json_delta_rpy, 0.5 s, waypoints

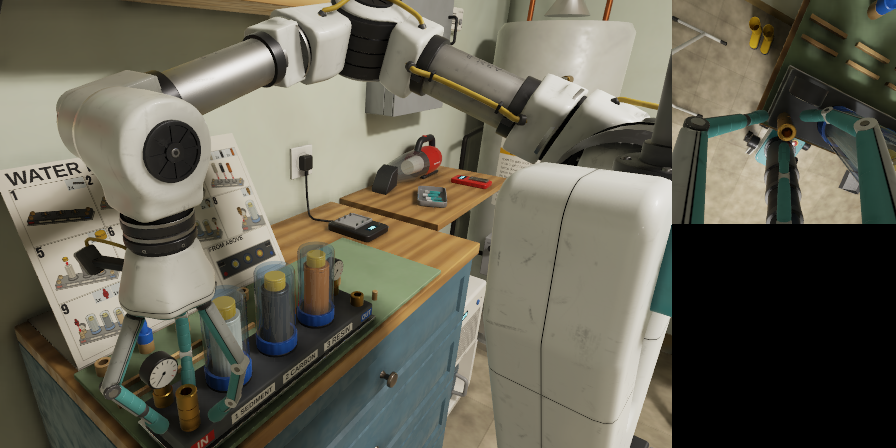R 323 222 72, 6 -4 -100, 5 -100 4, 47, tips 0 -30 199, 26 15 199, -26 15 199. Base. Camera -37 363 433, 66 -65 -38, -70 -71 2

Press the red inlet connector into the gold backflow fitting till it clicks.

{"arm": {"position": {"x": 9.9, "y": -13.3, "z": 101.8}, "thumb": {"thumb_x": 0.0, "thumb_y": -0.2, "thumb_z": 0.0}, "index": {"index_x": 0.1, "index_y": -0.1, "index_z": 0.5}, "middle": {"middle_x": -0.3, "middle_y": 0.1, "middle_z": 0.1}}, "base": {"forward": 0.1, "left": -0.1, "turn_left": 0.0}}
